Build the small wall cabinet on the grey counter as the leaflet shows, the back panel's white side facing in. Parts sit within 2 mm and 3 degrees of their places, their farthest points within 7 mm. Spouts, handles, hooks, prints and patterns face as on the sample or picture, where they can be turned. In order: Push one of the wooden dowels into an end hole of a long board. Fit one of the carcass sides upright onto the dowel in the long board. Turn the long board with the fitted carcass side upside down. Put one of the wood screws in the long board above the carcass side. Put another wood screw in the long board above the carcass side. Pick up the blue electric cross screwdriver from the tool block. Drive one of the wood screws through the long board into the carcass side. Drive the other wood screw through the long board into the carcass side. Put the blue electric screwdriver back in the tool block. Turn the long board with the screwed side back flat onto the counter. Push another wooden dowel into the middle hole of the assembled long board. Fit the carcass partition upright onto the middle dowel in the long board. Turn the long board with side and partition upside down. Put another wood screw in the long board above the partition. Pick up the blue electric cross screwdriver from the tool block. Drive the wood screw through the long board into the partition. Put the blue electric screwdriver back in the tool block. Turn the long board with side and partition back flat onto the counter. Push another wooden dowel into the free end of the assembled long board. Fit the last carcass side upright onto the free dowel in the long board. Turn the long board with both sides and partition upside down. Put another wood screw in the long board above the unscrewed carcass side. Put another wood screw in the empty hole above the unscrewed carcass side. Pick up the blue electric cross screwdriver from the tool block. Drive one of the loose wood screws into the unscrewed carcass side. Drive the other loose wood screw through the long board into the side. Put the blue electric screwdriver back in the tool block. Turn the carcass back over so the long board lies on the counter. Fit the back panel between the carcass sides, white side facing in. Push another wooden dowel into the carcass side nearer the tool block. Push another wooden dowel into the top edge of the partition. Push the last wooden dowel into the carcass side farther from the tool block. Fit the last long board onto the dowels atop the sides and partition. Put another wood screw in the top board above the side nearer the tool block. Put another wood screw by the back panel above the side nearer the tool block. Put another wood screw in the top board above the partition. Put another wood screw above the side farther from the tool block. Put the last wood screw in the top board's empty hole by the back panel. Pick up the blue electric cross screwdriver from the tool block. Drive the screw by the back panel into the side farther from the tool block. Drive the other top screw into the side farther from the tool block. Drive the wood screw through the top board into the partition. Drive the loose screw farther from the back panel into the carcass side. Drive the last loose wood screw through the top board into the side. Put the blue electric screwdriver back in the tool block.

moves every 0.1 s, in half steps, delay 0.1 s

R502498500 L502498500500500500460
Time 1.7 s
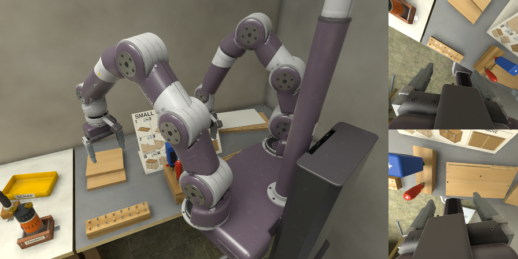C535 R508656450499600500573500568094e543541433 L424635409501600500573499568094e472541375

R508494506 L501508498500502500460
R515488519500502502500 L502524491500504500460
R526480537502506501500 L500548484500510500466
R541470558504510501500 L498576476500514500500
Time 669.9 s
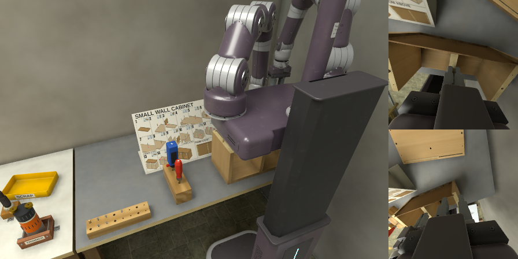C535 R599635528500600500599500517026e603518494 L566662490499600500593501538006e554538469

L497512497
hold
L497512497500500500500
hold
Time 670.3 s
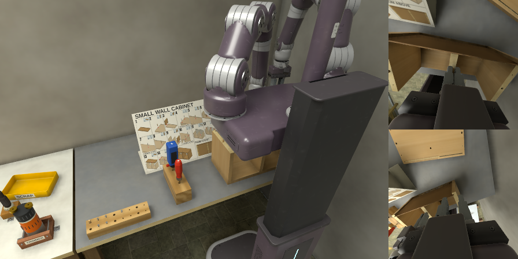C535 R599635527500600500599500517026e603518494 L566662490500600500593500538006e554538469

hold
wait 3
L497504497
L497498497
L497494497
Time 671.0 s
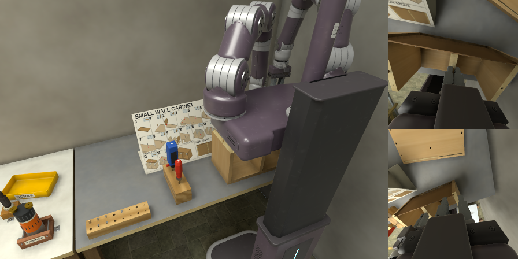C535 R599635528500600500599500517026e603518494 L566662490500600500593500538006e554538469

L497494497
L497500495
L497506495
L500508498
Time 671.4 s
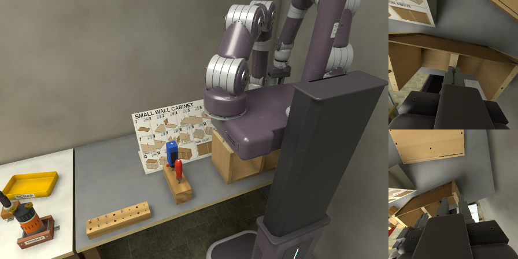C535 R599635528500600500599500517026e603518494 L566661490500600500593500538006e554538469

L500510498
hold
L500512498
hold
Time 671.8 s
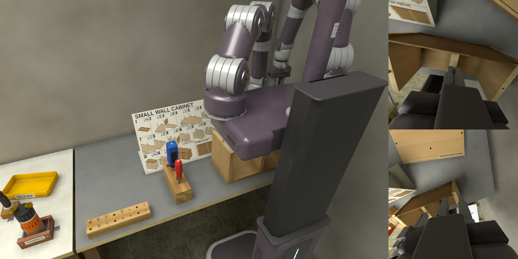C535 R599635527500600500599500517026e603518494 L566662490500600500593500538006e554538469

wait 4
L500504498
L500498498
L500494498
L500492498
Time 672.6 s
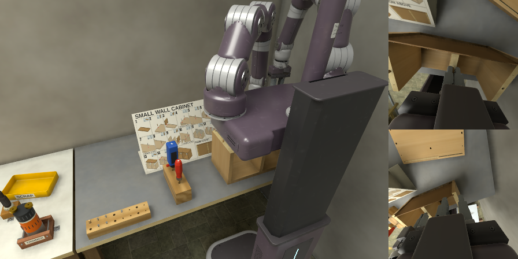C535 R599635528500600500599500517026e603518494 L566662490500600500593500538006e554538469

L500500498
L500508498
L500510498
L500510498
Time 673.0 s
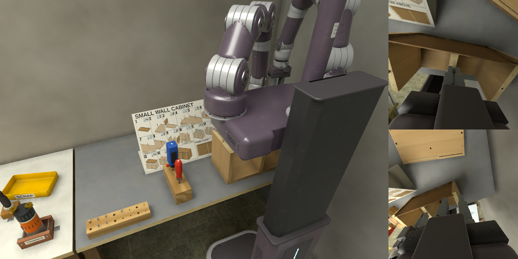C535 R599635528500600500599500517026e603518494 L566662490500600500593500538006e554538469

L500512498
hold
hold
L500504498
L500498498
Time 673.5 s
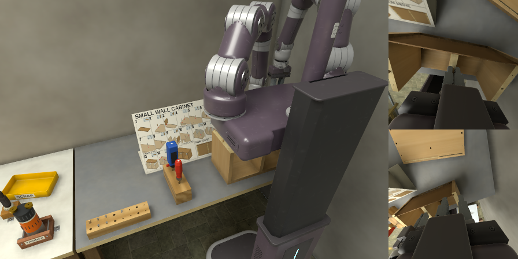C535 R599635527500600500599500517026e603518494 L566662490500600500593501538006e554538469

L498494499
L498494499
L498500499
L498506499
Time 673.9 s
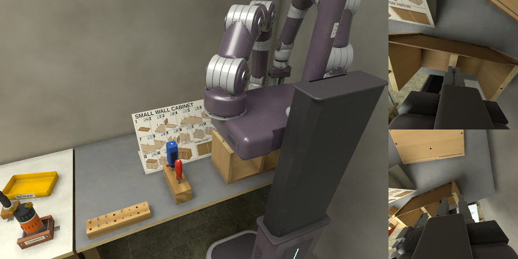C535 R599635528500600500599500517026e603518494 L566661490500600500593500538006e554538469

L498510499
L500510498
hold
L499512496
